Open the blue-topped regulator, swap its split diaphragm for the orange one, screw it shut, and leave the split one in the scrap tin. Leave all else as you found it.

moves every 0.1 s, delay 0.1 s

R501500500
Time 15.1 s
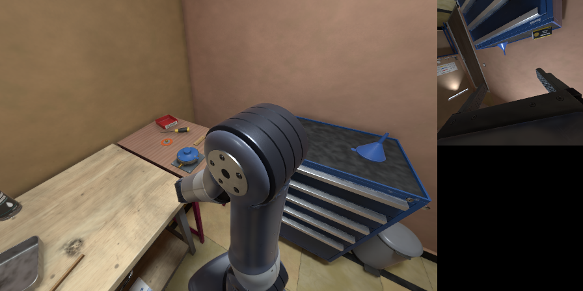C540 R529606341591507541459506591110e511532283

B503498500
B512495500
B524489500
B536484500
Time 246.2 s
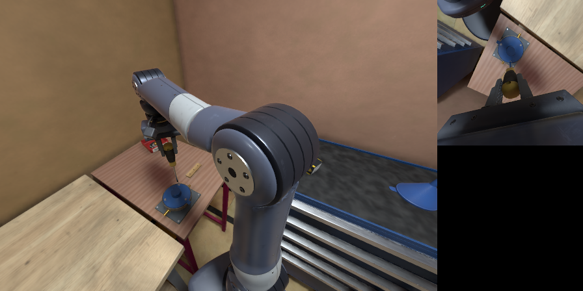C540 R456592347500600500406500466031e513531284

R501499498500496500500
hold
R501499500
hold
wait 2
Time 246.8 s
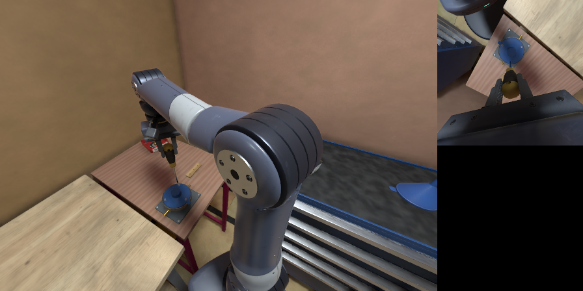C540 R456592346500600500408500462031e514531283

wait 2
R501500501500500500490
R500502502
R500504503
R500504503
R501504503
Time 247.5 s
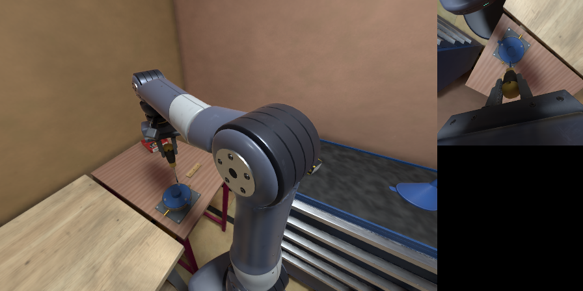C540 R456593347500600500408500462030e513531284

R500504502
R500505502
R500505502
R501504501
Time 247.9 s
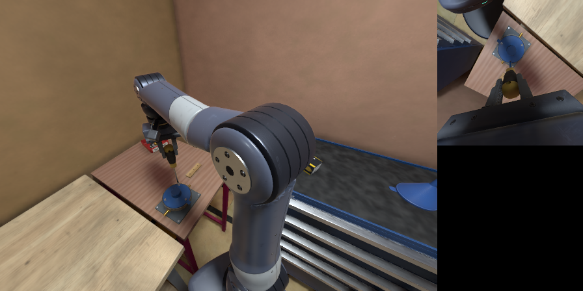C540 R456595348500600500408500462030e512531285

R501504501
R501505501
R501505501
R501505500
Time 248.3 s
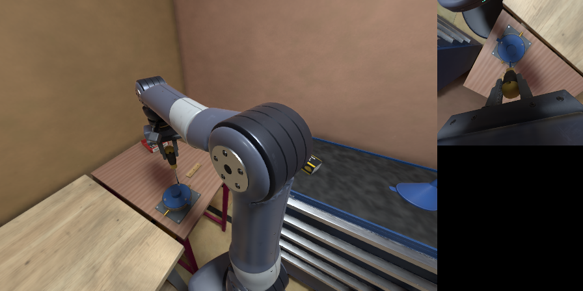C540 R456597349500600500408500462030e512531285

R501505500
R501505500
R501499500500500500500
hold
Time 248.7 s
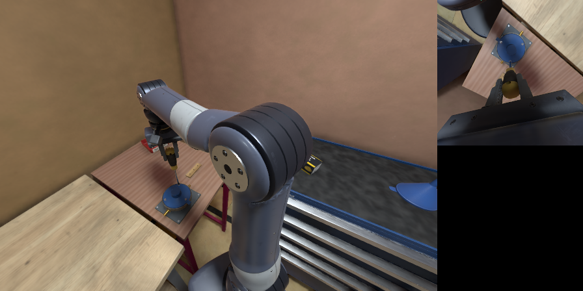C540 R456599349500600500407500462030e512531285

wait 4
R501501500
R501503500500504500500
R501503500500524500500
R501503500500546500500
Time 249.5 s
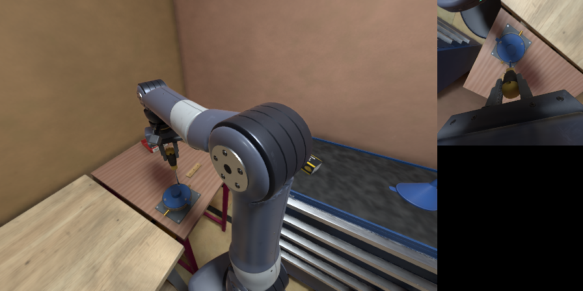C540 R456599349500600500405500468030e512531285

R500502499500557500500
R500502499500559501500
R501502500500558501500
R501502500499559501500
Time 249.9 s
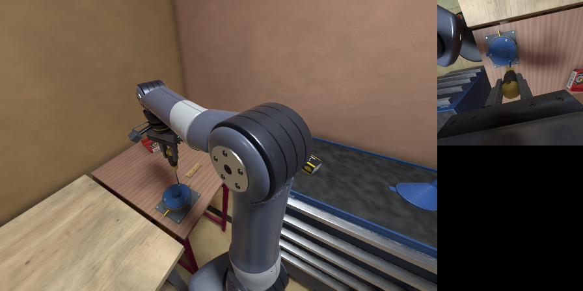C540 R455599349500600501412500548030e512531285

R500502500499560501500
R500502499500558501500
R500502499500558501500
R500502500500559501500
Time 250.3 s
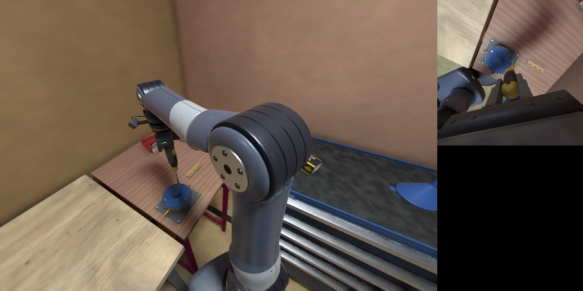C540 R455599349500600501481499598030e512531285

R500502500499559501500
R500502500499559501500
R500502500500560501500
R500502500500559501500
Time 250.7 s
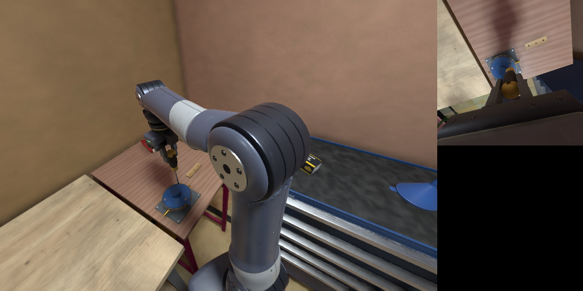C540 R455599349500600500564500577030e512531285

R501502501500558501500
R501502501500560501500
R501502501500560501500
R501502500500560501500
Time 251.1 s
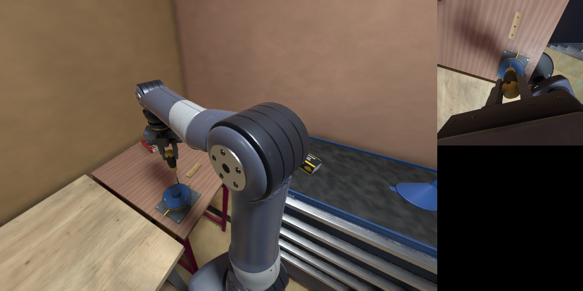C540 R455599349500600500600500501030e512531286

R501502500500560501500
R501502500500559501500
R501502500500559501500
R501502500500560501500
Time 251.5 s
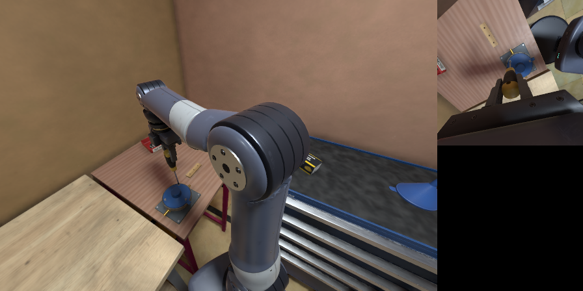C540 R455599349500600500565500424030e512531286

R501502500500559501500
R501502500500554501500
R501502500500535500500
R501502500500513500500
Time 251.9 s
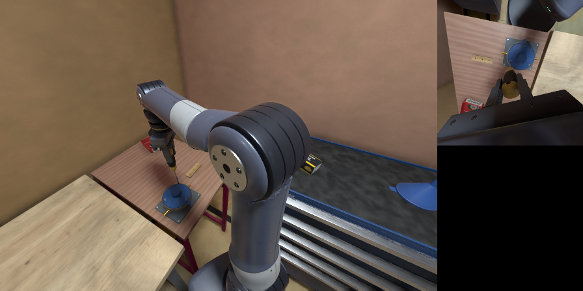C540 R455599349500600500489500401030e512531285

hold
hold
R501498500
R501495500500496500500
R501494500500476500500
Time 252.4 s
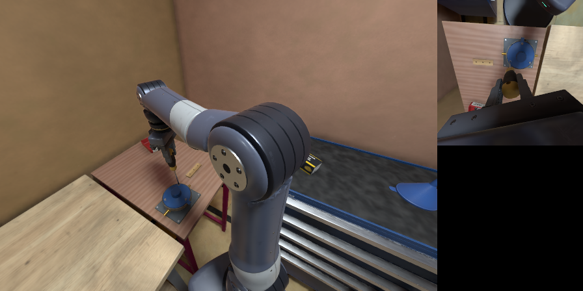C540 R455599349500600500484500401030e512531285

R500497500500454499500
R500499500500444499500
R500500500500441499500
R501500500500442500500
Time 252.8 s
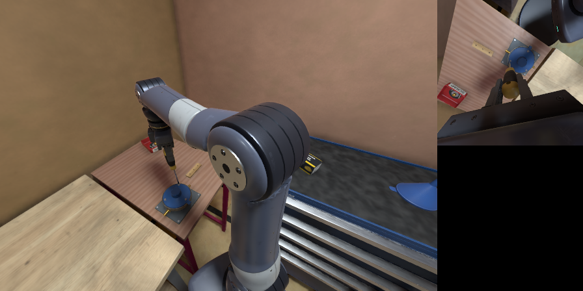C540 R455598349500600500541500409030e512531285

R501499499500442500500
R501499499500441499500
R501499499500441499500
R500500500500441499500
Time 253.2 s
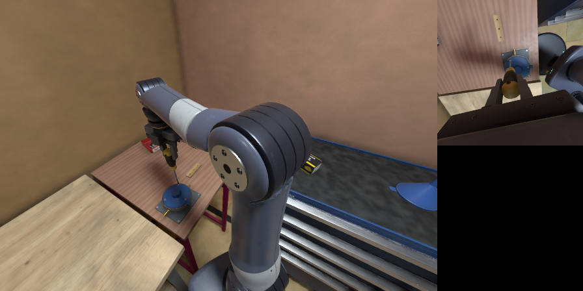C540 R455598349500600500596500472030e512531285

R501500499500443499500
R501500499500442499500
R501499499500442499500
R501499500500441499500
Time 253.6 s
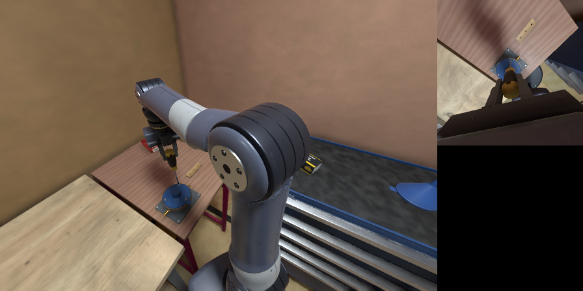C540 R455598349500600500583500556030e512531285

R501499500500441499500
R502499500500442500500
R502500500500441500500
R502500500500441499500
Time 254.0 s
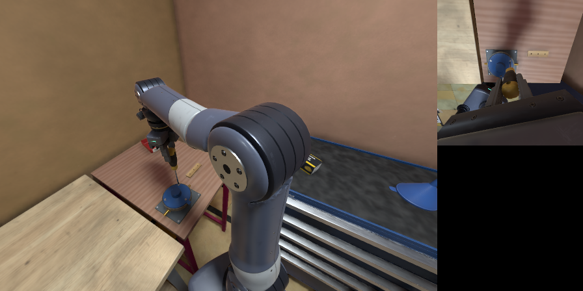C540 R455598349500600500509500600030e512531285

R501499500500440499500
R501499500500441499500
R501500500500442500500
R501500500500441500500
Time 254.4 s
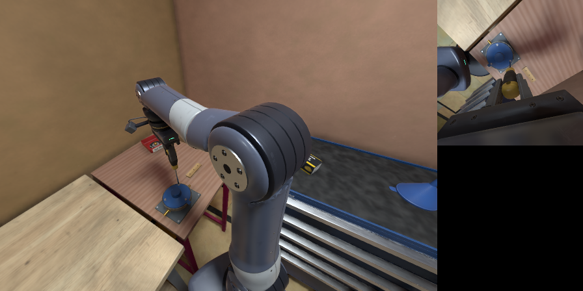C540 R456598349500600500429500570030e512531285

R501500500501445499500
R501503500501465500500
R501507499500491500500
R501506500500522500500
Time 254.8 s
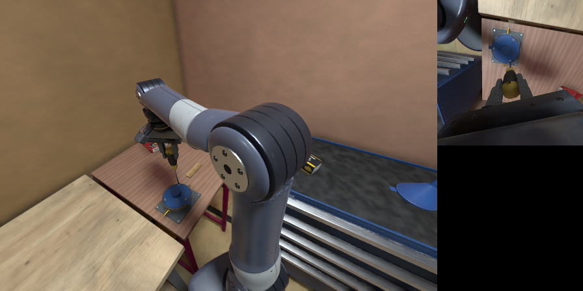C540 R455599349500600500400500504030e512531285

R501503500500547501500
R501503500500558501500
R500503500500559501500
R500503500500560501500
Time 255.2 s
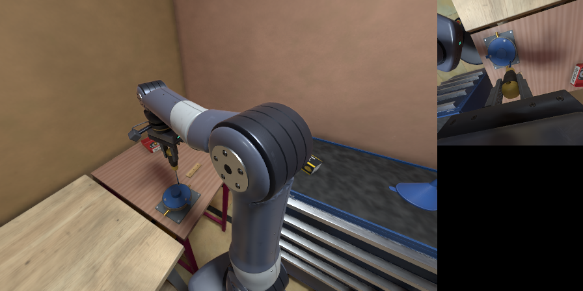C540 R456599349500600500417500556030e512531285

R500503500500559501500
R500503500500559501500
R500503500500559501500
R500503500500559501500
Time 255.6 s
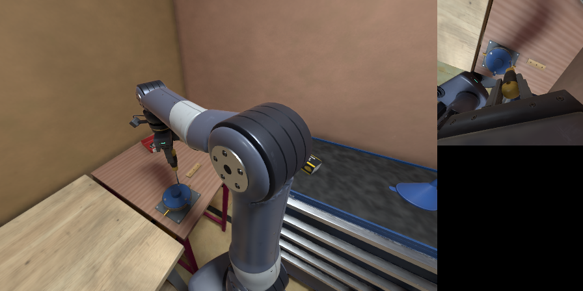C540 R455599349500600501491499600030e512531285

R500503500500559501500
R500503501499559501500
R500503501499560501500
R501503501500560501500
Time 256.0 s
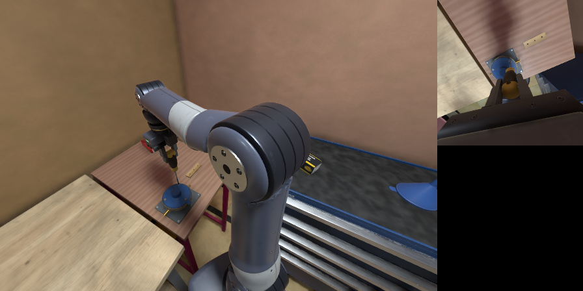C540 R455599349501600500570499571030e512531286

R501503500500561501500
R501503500500559501500
R501503500500559501500
R501503500500560501500
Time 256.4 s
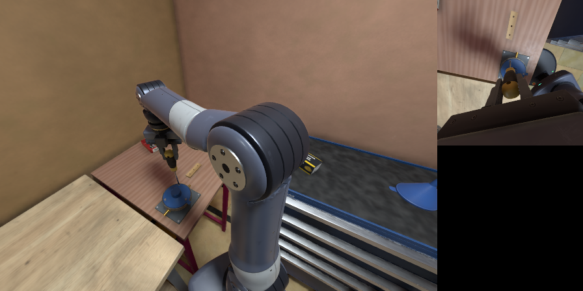C540 R455599349500600500600500491030e511531286

R501503501500559501500
R501503501500559501500
R501503501500560501500
R501504500500559501500
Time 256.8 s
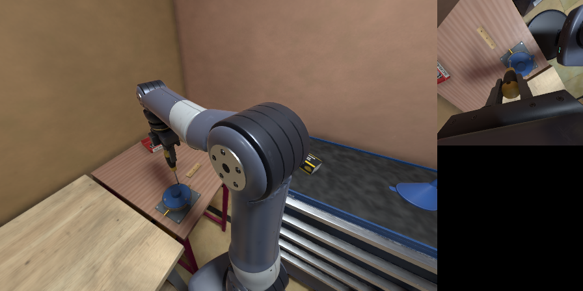C540 R455599349500600500556500417030e512531286

R501504500500556501500
R501504500500535500500
R501503500500514500500
hold
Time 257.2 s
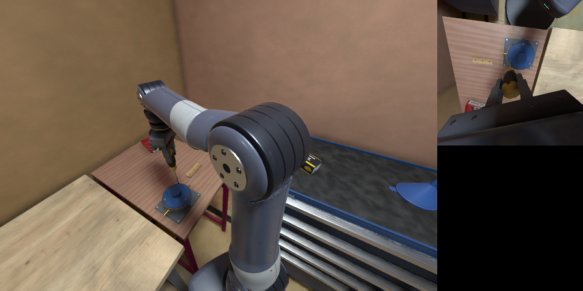C540 R455600349500600500487500401030e512531286

hold
R500499500
R500495500500497500500
R501495500500476500500
